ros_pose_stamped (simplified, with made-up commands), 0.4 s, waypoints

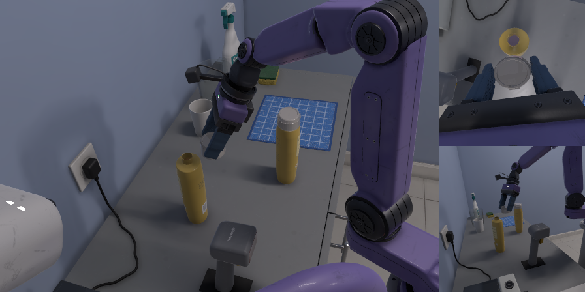R 440 205 245, 15 42 -89, 94 -34 0, 60. Camera -153 422 780, 70 -28 -66, -43 -90 -8
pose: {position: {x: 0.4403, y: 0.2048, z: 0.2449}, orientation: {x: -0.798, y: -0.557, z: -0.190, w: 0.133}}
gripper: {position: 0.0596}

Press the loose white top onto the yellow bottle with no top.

pose: {position: {x: 0.4523, y: 0.2121, z: 0.2459}, orientation: {x: -0.817, y: -0.529, z: -0.194, w: 0.126}}
gripper: {position: 0.0301}
